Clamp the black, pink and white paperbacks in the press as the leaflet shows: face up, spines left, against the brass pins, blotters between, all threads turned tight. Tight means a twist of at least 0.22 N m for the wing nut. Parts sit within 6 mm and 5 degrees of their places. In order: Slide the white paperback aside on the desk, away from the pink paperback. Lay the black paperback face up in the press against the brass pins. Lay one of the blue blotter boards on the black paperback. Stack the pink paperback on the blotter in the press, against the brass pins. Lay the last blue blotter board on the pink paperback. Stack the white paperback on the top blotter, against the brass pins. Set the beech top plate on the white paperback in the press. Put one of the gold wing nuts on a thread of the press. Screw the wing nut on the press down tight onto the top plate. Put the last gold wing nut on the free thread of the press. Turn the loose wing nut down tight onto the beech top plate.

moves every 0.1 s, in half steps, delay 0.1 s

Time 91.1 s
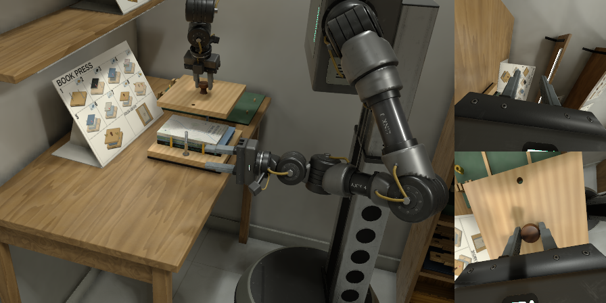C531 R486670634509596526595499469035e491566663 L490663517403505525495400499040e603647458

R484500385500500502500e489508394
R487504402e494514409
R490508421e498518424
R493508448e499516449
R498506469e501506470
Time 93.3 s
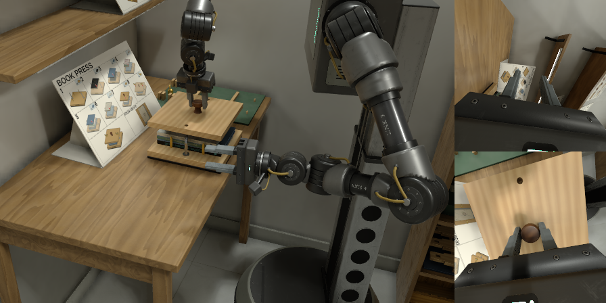C531 R483674611510596526595499468035e489571640 L490663517403505525495400499040e603647458

R502506498
R502506500
R500504498
R500502500
hold
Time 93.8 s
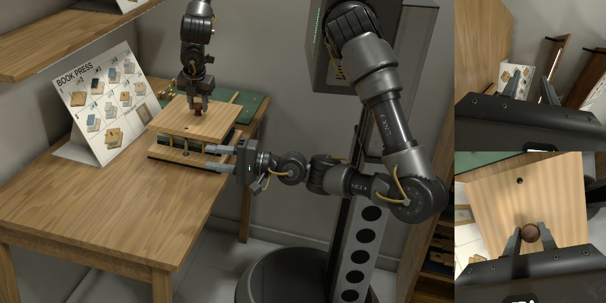C531 R483676611510596526595499468035e489573640 L490663517403505525495400499040e603647458

hold
hold
R502500498
R500508498
R500518500
R500526500
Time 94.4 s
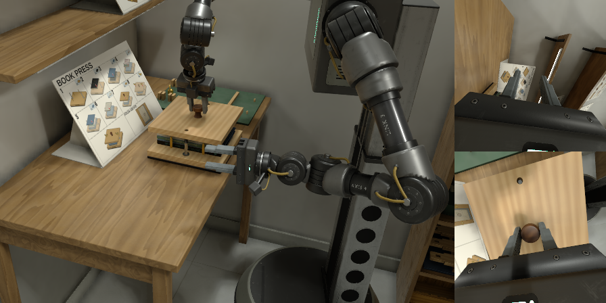C531 R483679611510596526595499468035e489575639 L490663517403505525495400499040e603647458

R502528500
R502524498
R500512500
R500504498
hold
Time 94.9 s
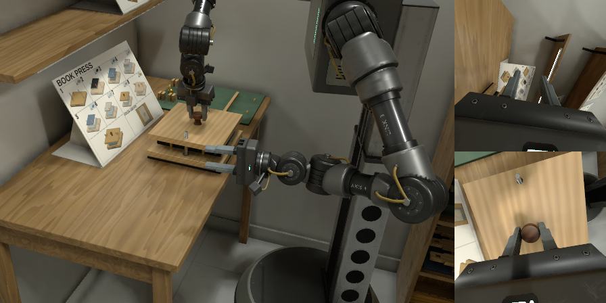C531 R484684611510596526595499468035e489579638 L491663517403505525495400499040e603647458

R500504500500500500525
hold
hold
hold
hold
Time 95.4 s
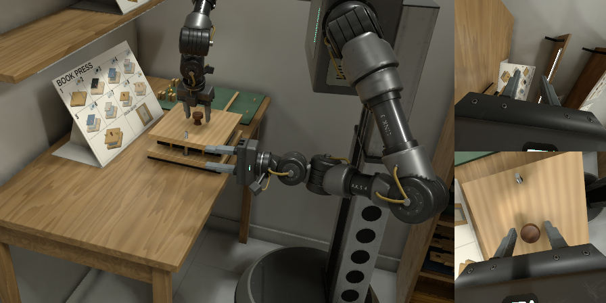C531 R483685611510596526595499468060e489580638 L491663517403505525495400499040e603647458

hold
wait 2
R500484498
R498466500500500500464
R494450513500496502500
R490448535500492502500
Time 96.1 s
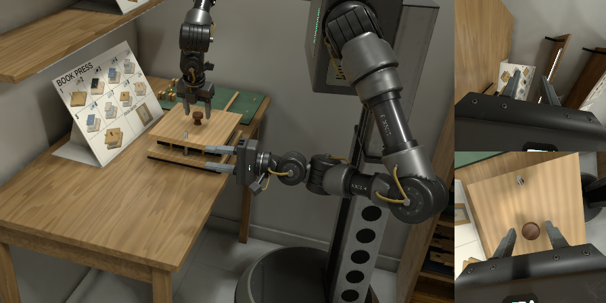C531 R483679611509596526595500469057e489575640 L491663517403505525495400499040e603647458

R483464568498488502500
R478484596498484502500
R475498615497482504500
R474502619499480504500
R474504619499480504500
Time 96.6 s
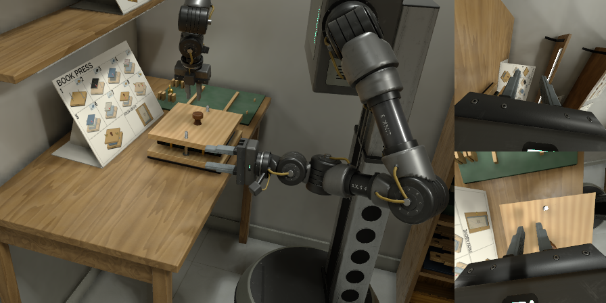C531 R478675634503597526598502482024e490568660 L490663517403505525495400499040e603647458

R474506617499482506500e523500608
R473516615497484506500e529524617
R471526615497484506500e536540616
R467532614497486508500e543550612
R467534612497488508500e547542600
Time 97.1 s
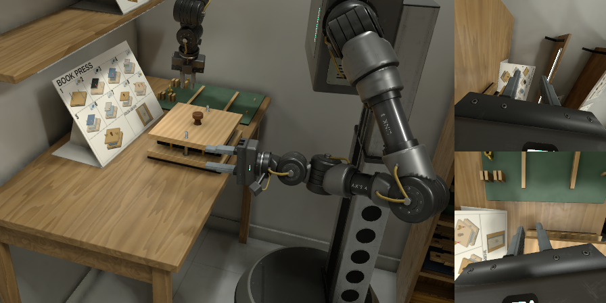C531 R470679663495597523600506496024e498574688 L491663517403505525495400499040e603647458

R468536610497488508500e550546593 Le500500500
R468536610497488508500e550540580 Le500496500
R467534612499488506500
R467536614501486504500
R465532612503486505500
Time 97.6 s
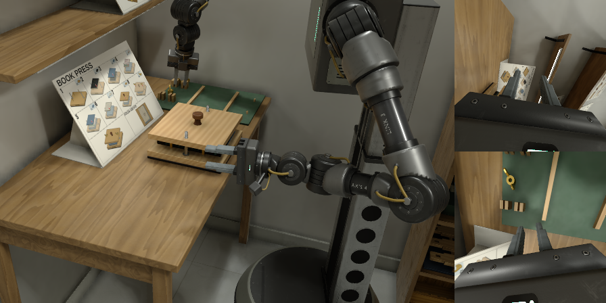C531 R462688691488597521599511507024e509583706 L491663517403505525495400499040e603647458

R464532609503486505500
R466530610504486503500
R469528602504486503500
R475520579504488503500
R483514550502492502500
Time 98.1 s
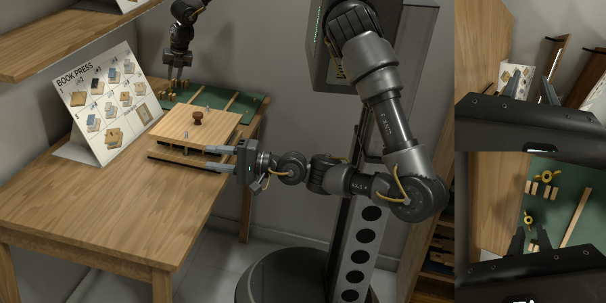C531 R455695715484596522598512518024e512587709 L491663517403505525495400499040e603647458

R490506523
hold
hold
hold
hold
R498506500500500498500
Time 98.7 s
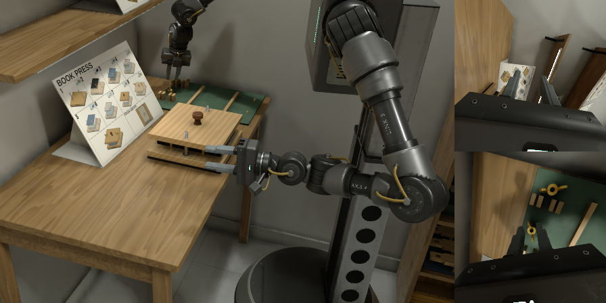C531 R454696719483596522597513520024e513590710 L491663517403505525495400499040e603647458

R496516501499500496500
R491530502498498491500 L500500500
R489538504498498489500
R489540502498498489500
R493534503498500491500
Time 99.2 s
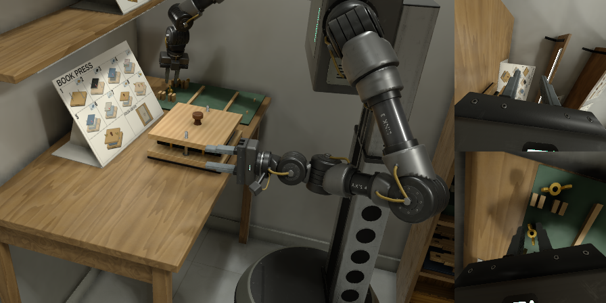C531 R452702720488597520598507521024e508597702 L491663517403505525495400499040e603647458

R495524503
R499514504498500498500
R499506504
hold
hold
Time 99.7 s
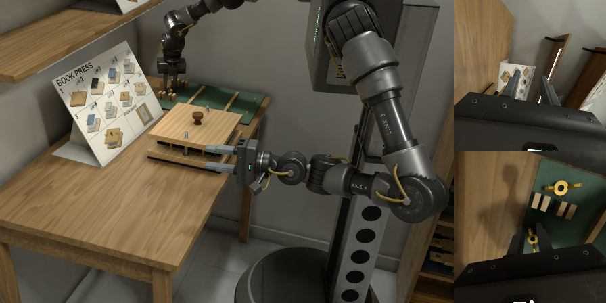C531 R451707721492598519598504521024e506602698 L491663517403505525495400499040e603647458

R500500498
R500500498500500500476
hold
hold
hold
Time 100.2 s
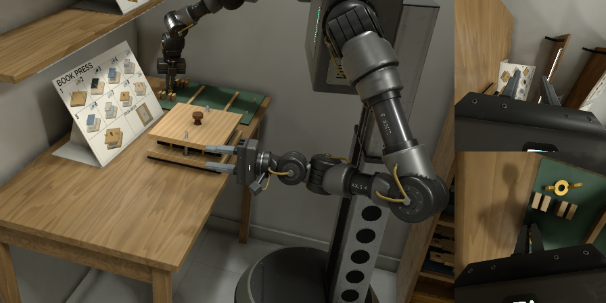C531 R451707721492598519598504521004e506602698 L491663517403505525495400499040e603647458

hold
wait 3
R502490498502500502500
R505478495503500505500
R508458487502500509500
R513444474502498513500
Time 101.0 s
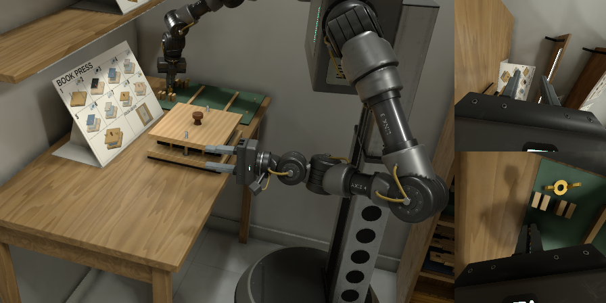C531 R452705720490597520598506521004e508596702 L490663517403505525495400499040e603647458

R515440450502494513500
R516448426501490508500
R514458403497484504500
R512464390496482499500
R513466384494482499500
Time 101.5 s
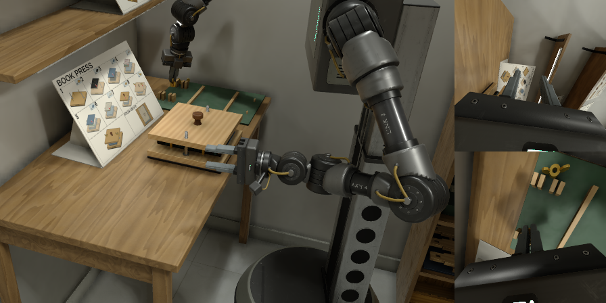C531 R455692703480596519595514529004e511584709 L491663517403504525495400499040e603647458

R513468384496482499500
R515472387496478497500
R515476385498474498500e467478459
R515482383501470496500e463480446
R514484381501466496500
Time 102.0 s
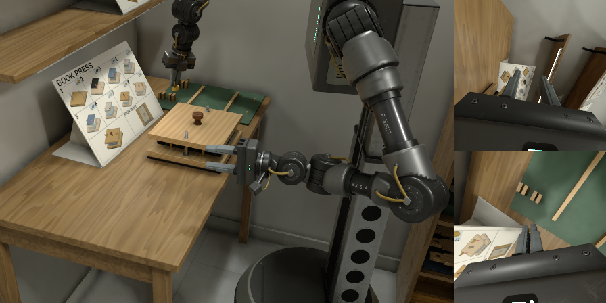C531 R459685675479597513588513546004e505579700 L491663517403505525495400499040e603646458

R516486381501466494500
R516486381501466494500
R515488383503466494500
R515488385503464494500
R515488383503464496500
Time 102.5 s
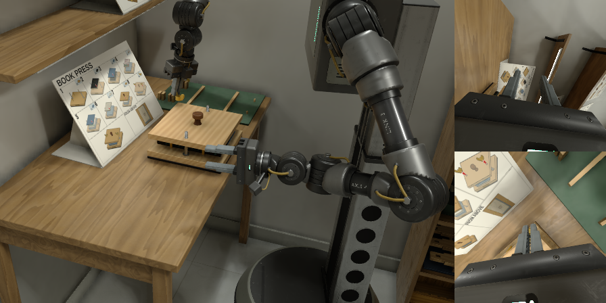C531 R462682646480598509571509570004e495577683 L491663517403505525495400499040e603646459

R516486381501464496500
R518486381501466494500
R516486381503466494500
R515488383503466496500
R517490387503468496500e489490396
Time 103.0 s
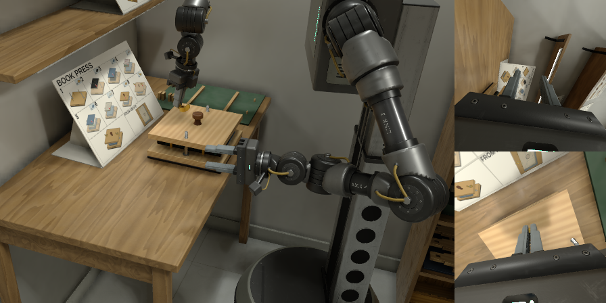C531 R466678616482598505547505588004e489576660 L491663517403505525495400499040e603646459

R519492396504472499500
R519494408506478501500
R517496432506484501500
R512498457504490501500
R505500483
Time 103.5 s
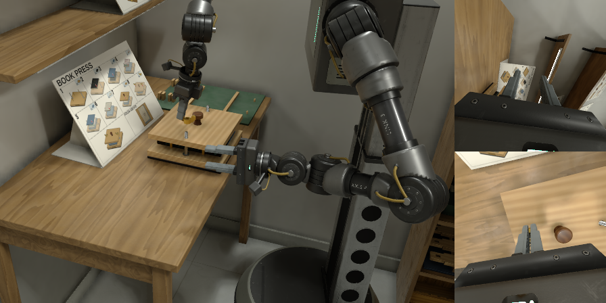C531 R470677594481598505529500596004e489574639 L491663517403504525495400499040e603647458

R501500494
hold
hold
hold
R499500496
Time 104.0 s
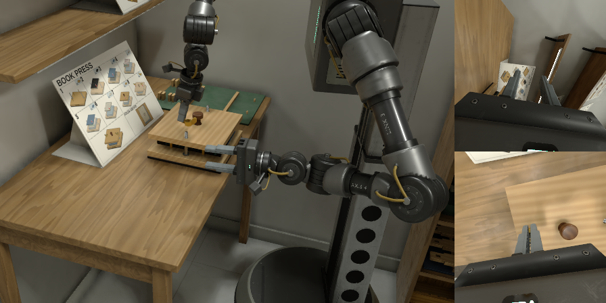C531 R471677592481598505528500596004e489574639 L491663517403505525495400499040e603647458

R498502489502500502500
R495504481
R494504475501500504500
R496506477
R497510483
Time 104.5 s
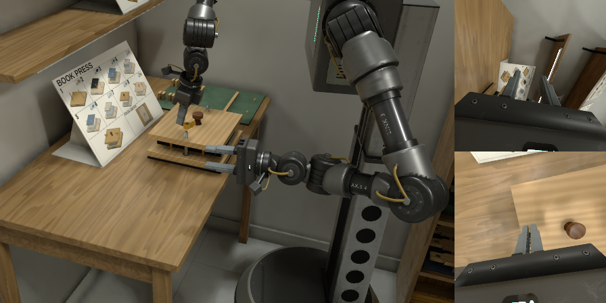C531 R470678588479598506528500596004e490576633 L491663517403505525495400499040e603647458

R499514494500500502500
R498514500
R500518502
R500518500
R502516500
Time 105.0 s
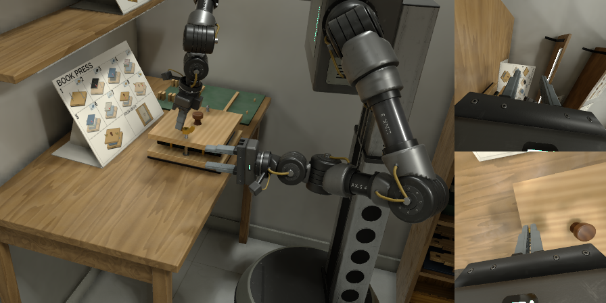C531 R469682587478597506528500596004e490579632 L491663517403505525495400499040e603647458

R500510500
R500506500
R500504500
R500504500
R500504500
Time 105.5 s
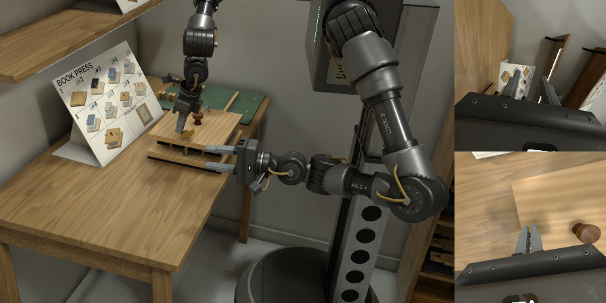C531 R469684587478597506528500596004e490580632 L491663517403505525495400499040e603647458

R500504500
hold
hold
R502506502500504500500
R503506507500530500500
R506506511500560500500
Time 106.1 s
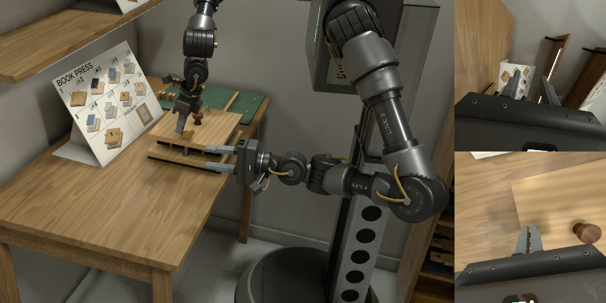C531 R469684587479597508534500594004e490581631 L491663517403504525495400499040e603647458

R510506514500578500500
R510506512500578500500
R509504508500550500500
R503504505500522500500
hold
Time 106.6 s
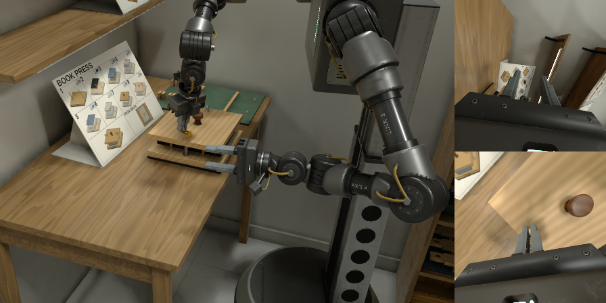C531 R471684590485597517574500567004e490585628 L491663517403505525495400499040e603647458

hold
R502506500500500500540
R502506500500500500540
R502506500500500500540
R500502500500500500540
R500498500500500500528
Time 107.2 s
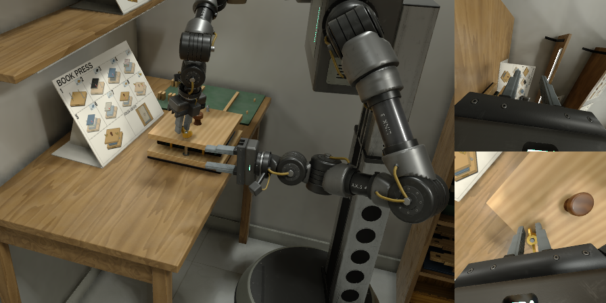C531 R471685590485597517574500567037e490585628 L491663517403505525495400499040e603647458

hold
hold
hold
R500500498498500500500
R504498489491500492500
R510494479482500485500
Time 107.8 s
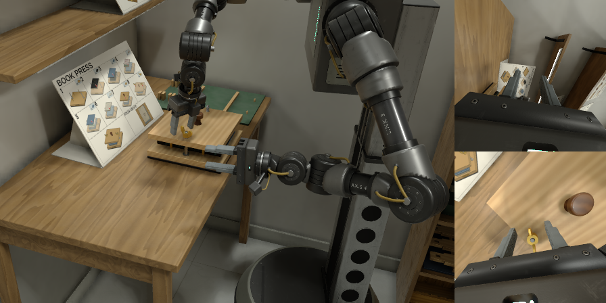C531 R471685589485598516574500567057e490585629 L491663517403505525495400499040e603647458

R511492474477500480500
R514494470476500477500
R515496464484500485500
R514498458
R503500450498498500500
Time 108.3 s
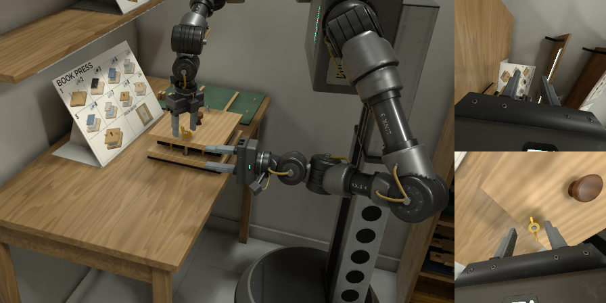C531 R474683582499600501574500567057e490586632 L490663517403505525495400499040e603647458

R486500453
R470500466500498500500
R457500480
R452500497500498500500
R453500514
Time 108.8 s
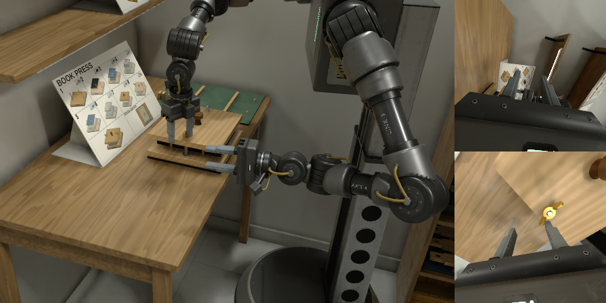C531 R469684574500600501573500568058e492587622 L491663517403505525495400499040e603647458

R464500532500498502500
R480500545
R499500551500498500500
R516500548500498500500
R534500535500498500500
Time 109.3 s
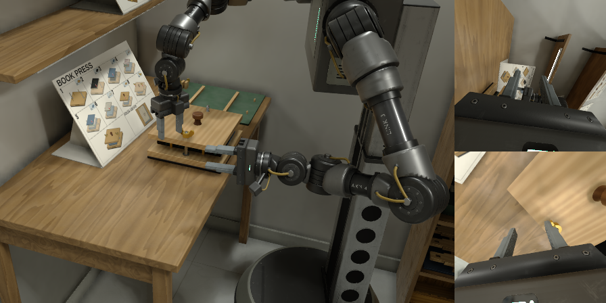C531 R464684582500600500572500569057e490586631 L491663517403505525495400499040e603647458

R545502522500498500500
R550502503
R548502484500498500500
R537500466
R523500453500498498500 L500500500
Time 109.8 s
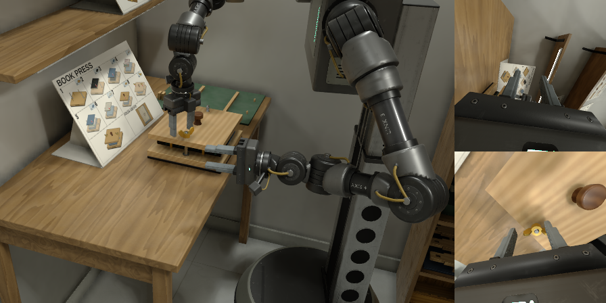C531 R472684584499600500572501570057e489586636 L491663517403505525495400499040e603647458

R501500447500498498500 L500500498
R482500452
R465500467500498500500
R455500482
R451500501500498502500
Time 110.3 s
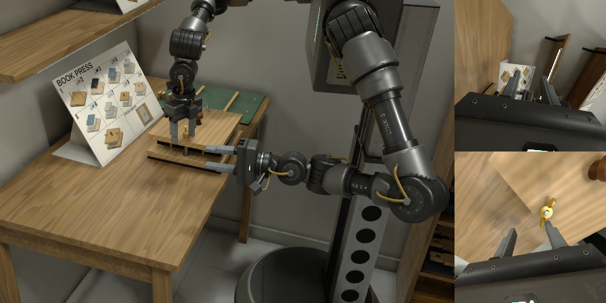C531 R471684573500600500570500571058e492587623 L491663517403505525495400499040e603647458

R456500518500498502500
R469500535
R481500547500498500500
R501500551
R518500546500496500500
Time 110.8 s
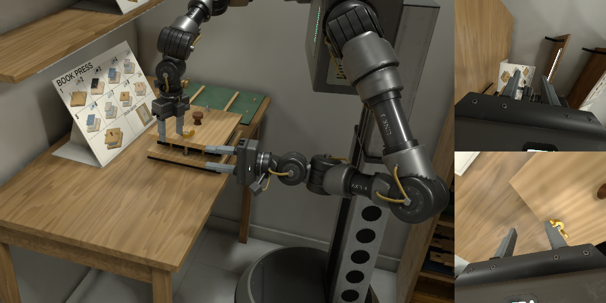C531 R463684580500600500569500572057e491586628 L491663517403505525495400499040e603647458

R537500533
R547500521
R549500499
R546500480500498500500
R534502461
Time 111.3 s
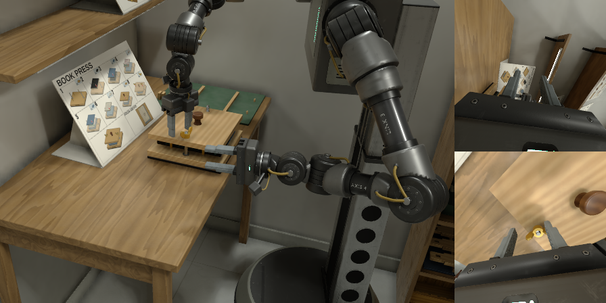C531 R472684584499600500568500573057e489585635 L490663517403505525495400499040e603647458

R521502453500498500500
R508500465
hold
R498500498
hold
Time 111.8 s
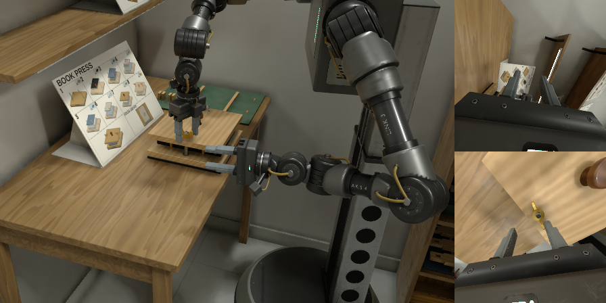C531 R476684577499600500567500574058e490586629 L491663517403504525495400499040e603647458

hold
R489500484500498500500
R475500471
R463500471500498500500
R454500483
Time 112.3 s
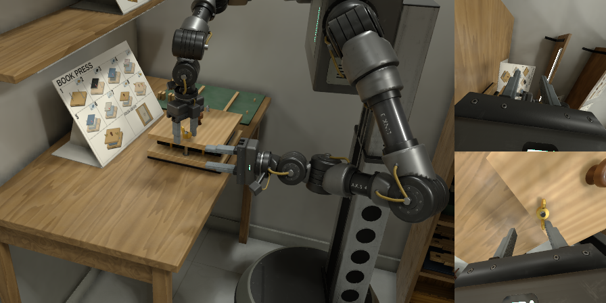C531 R473684574500600500567500575058e492587624 L491663517403505525495400499040e603647458

R453500504
R457500523500498500500
R470500539
R485500548500498500500
R507500550
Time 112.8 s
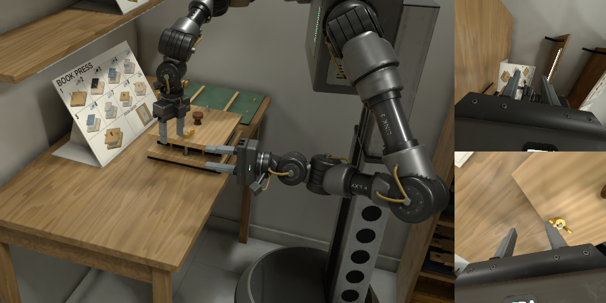C531 R464684577500600500566500575057e491586625 L491663517403505525495400499040e603647458

R525500543500498500500 L500500502
R539500530
R546500515500498500500
R548500495500498500500
R543500475
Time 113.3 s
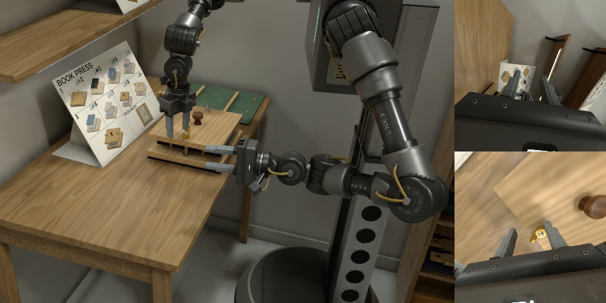C531 R471685585500600500565500576057e489585635 L490663517403505525495400499040e603647458

R530500459500498500500
R515500450500496500500
R493500450
R475500457
R460500472500498500500
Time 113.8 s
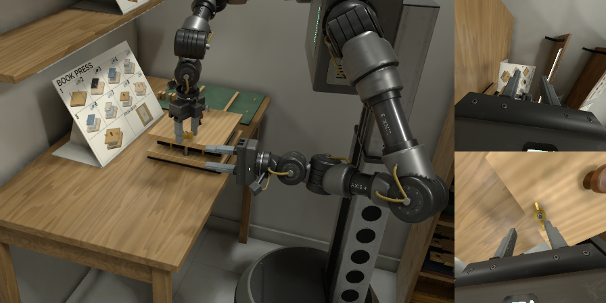C531 R475685575499600500563500578058e491586625 L491663517403504525495400499040e603647458

R453500489 L500500500
R453500510500498500500
R460500527
R474500542
R489500551500498502500
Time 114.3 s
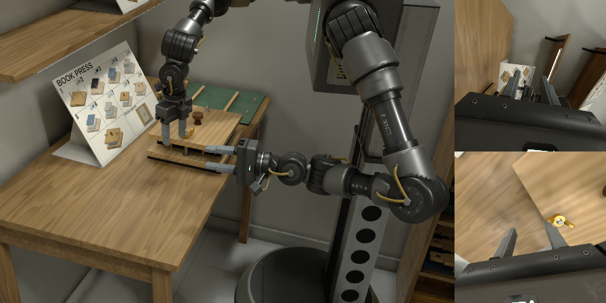C531 R465685575500600500562500578057e492586623 L491663517403504525495400499040e603647458

R509500548
R527500544
R541502530502498500500e492502541
R548502513
R550502491500498498500
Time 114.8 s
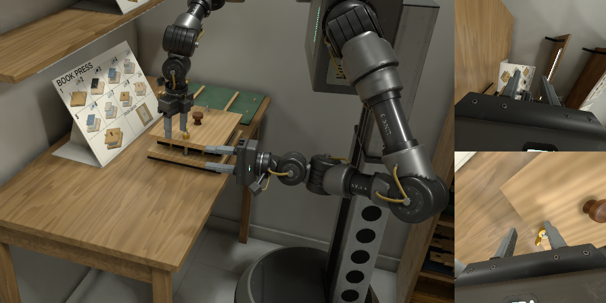C531 R469685584499600500561501579057e489585634 L490663517403505525495400499040e603647458

R544500473500498498500
R528500456
R513500454500498500500
R502500488500498500500
R497500528500498500486
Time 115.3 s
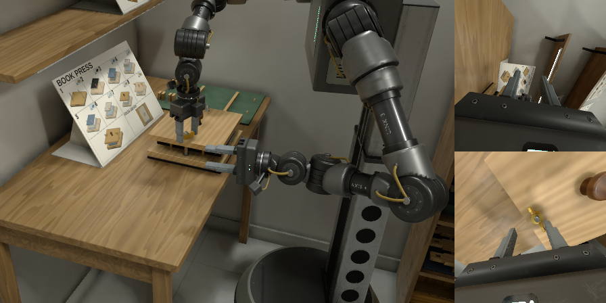C531 R476685577499600500560500580058e490586629 L491663517403505525495400499040e603647458

R493502548
R494506544
R496514524
R501518508
R500514500
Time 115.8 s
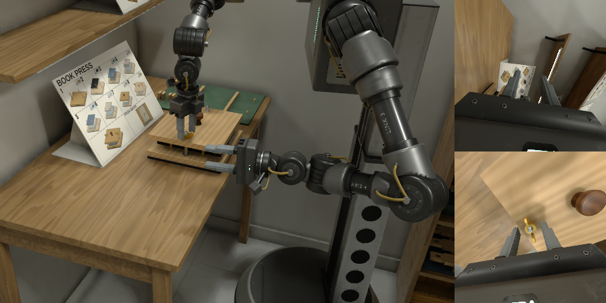C531 R475687585499600500559500581044e489587636 L491663517403505525495400499040e603647458

hold
hold
hold
hold
R500500498500500500460
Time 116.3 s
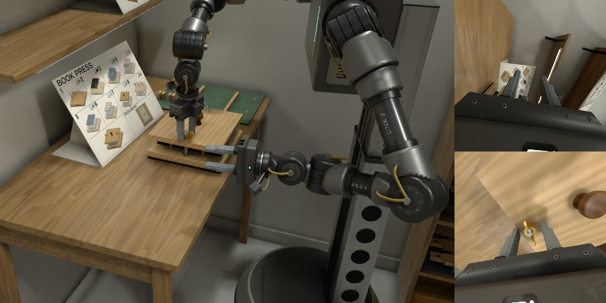C531 R475688585500600500559500581044e489588636 L491663517403505525495400499040e603647458

R500500498500500500460
R500500500500500500460
R500500502500500500464
hold
hold
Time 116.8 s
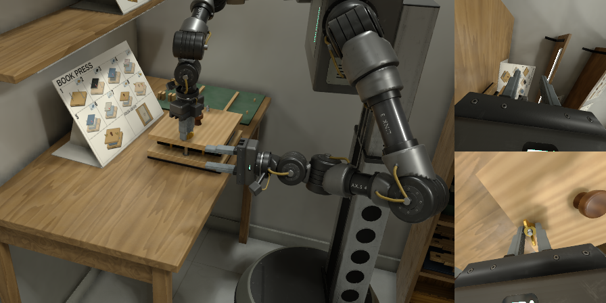C531 R475688585500600500559500581022e489588635 L491663517403505525495400499040e603647458

R500500500500516500500
R500500500500544500500
R500500500500568500500
R500500500500576500500
R500500500500576500500
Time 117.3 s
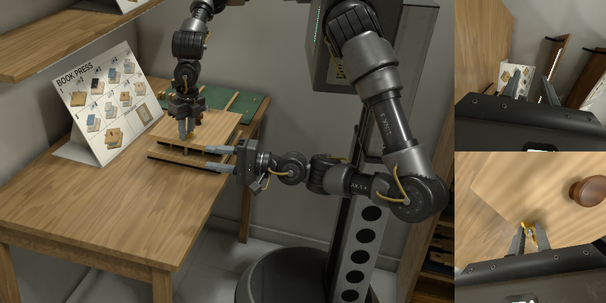C531 R475688585500600501582500557021e490591637 L491663517403505525495400499040e603647458

R500500500500576500500
R500500500500576502500
R500500500500578502500
R500500500498578502500e499504504
R500500500498576500500
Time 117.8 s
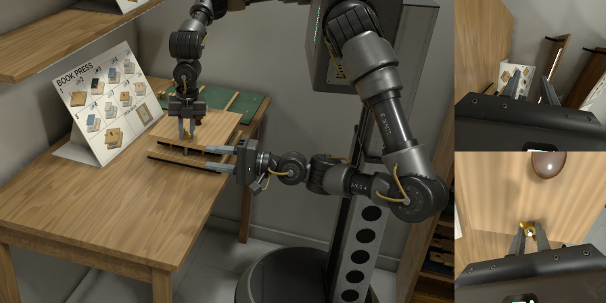C531 R475688585500600501600500502021e490595638 L491663517403505525495400499040e603647458

R500500500500576500500
R500500500500576500500e500500500
R500500500500570500500
R502500500500556500500
R500500500500538500500
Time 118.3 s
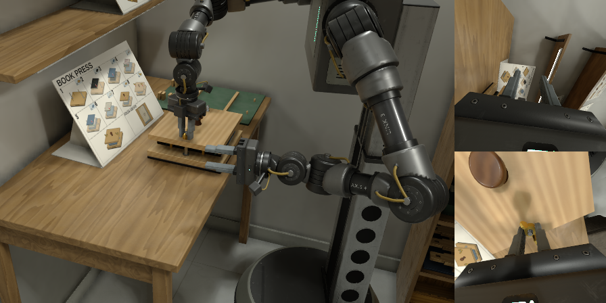C531 R475688585500600500578500438021e490596638 L491663517403505525495400499040e603647458

hold
hold
hold
hold
R502498500500518500500e498484500
